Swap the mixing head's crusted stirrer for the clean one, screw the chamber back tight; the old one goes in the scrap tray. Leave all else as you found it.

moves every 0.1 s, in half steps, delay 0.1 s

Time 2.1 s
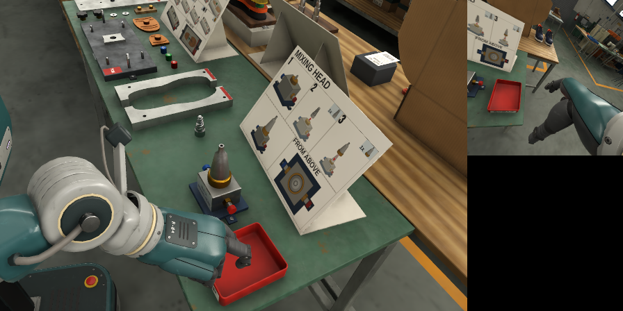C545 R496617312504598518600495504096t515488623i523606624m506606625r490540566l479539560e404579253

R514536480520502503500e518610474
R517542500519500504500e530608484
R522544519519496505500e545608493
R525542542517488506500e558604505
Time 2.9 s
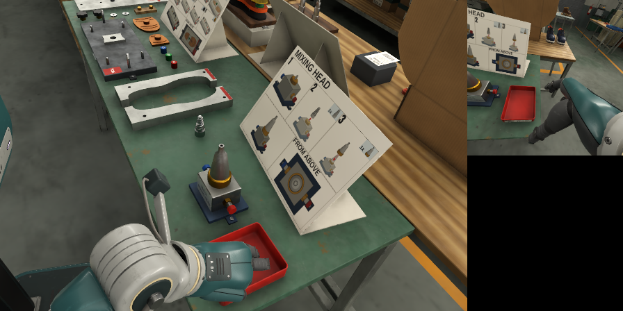C545 R505632323494591541599501514096t515488623i523606624m506606625r490540566l479539560e421619251

R518500624497470497500e597530561
R511494629492470497500e598516569
R503484630489470494500e593496573
R495478626486470491500e584482573
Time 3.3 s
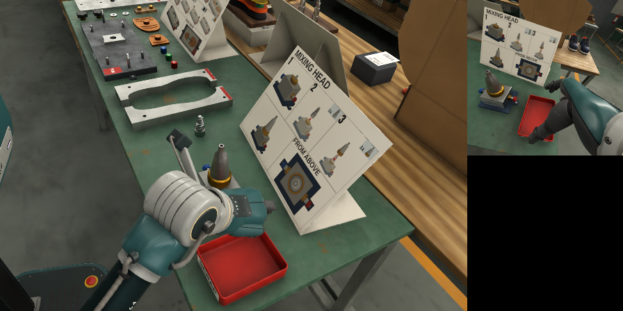C545 R508632348486592536594500535096t515488623i523606624m506606625r490540566l479539560e442626264

R490474619483470489500e576472574
R485472611480472488500e567466573
R483472599480476486500e558458572
R480474587479480485500e546452564
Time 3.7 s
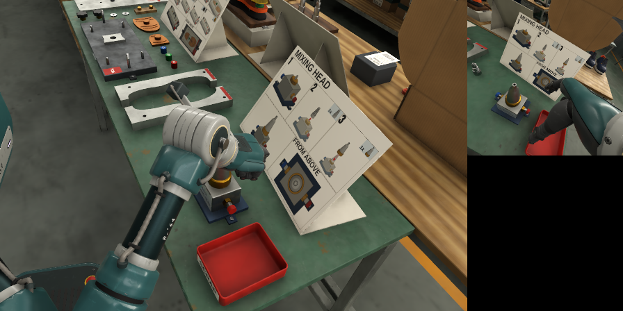C545 R507627371487597521584499554096t515488623i523606624m506606625r490540566l479539560e458621280

R482476576480482486500e538454558
R481476563482486488500
R483480551485488489500e522466545
R485484540487490488500e514472531
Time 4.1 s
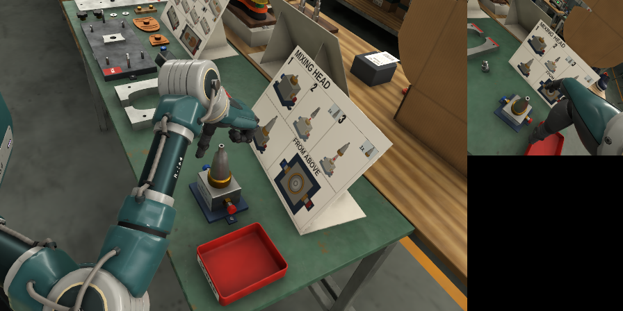C545 R504623385495600506578500563096t515488623i523606624m506606625r490540566l479539560e467612293

R487488528490494491500e509476524
R490492519494496496500e506488515
Re501496504
hold
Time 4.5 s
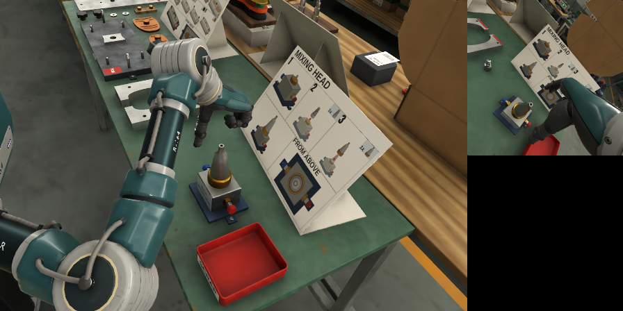C545 R502621389499600500574500567096t515488623i523606624m506606625r490540566l479539560e469607299

hold
hold
R499500503499500498500
hold
R497500503500504500500t500504501i500493501m500496500
